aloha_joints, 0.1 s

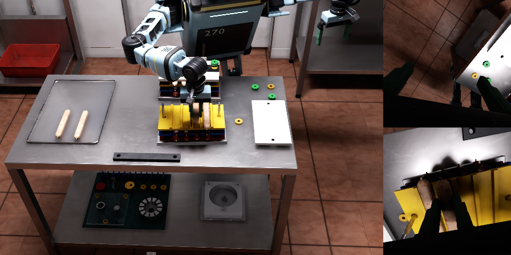R joints 115 37 -83 79 -91 98 55, 585 -250 140, 0 0 -100, -22 -98 1, 23. L joints 139 60 -88 102 108 -110 49, 452 342 292, 1 0 -100, 7 -100 0, 110. Torso joints 428. Base. Camera 1788 -500 1228, -71 14 -69, 22 98 -3
[2.434, 1.048, -1.533, 1.779, 1.881, -1.923, 0.864, 1.00, 2.008, 0.653, -1.449, 1.388, -1.586, 1.707, 0.953, 0.21, 0.428, 0.000, 0.000, 0.000]

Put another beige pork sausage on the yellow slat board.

[2.434, 1.047, -1.533, 1.779, 1.881, -1.922, 0.864, 1.00, 1.986, 0.657, -1.454, 1.393, -1.599, 1.684, 0.953, 0.19, 0.428, 0.000, 0.000, 0.000]
